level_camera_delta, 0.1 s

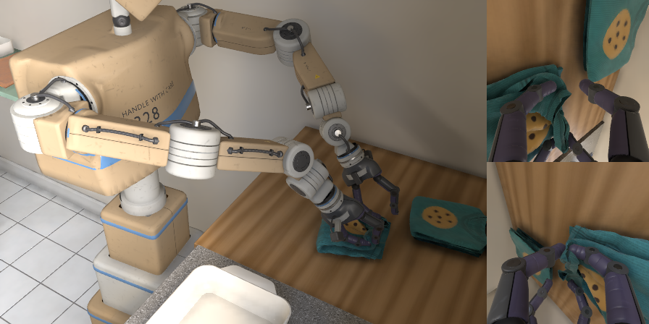R 285 775 777, 66 75 -2, -71 64 28, 1, tips 0 -10 141, 0 8 140. L 338 773 873, 54 77 -35, 72 -64 -29, 29, tips 0 23 146, 0 -23 146. Base. Camera 1720, 0 58 81, 100 0 0

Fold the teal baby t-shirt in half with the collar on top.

R507497497499500498499t500509497i500485495 L507498498499500498499t500500500i500500500 B500500500
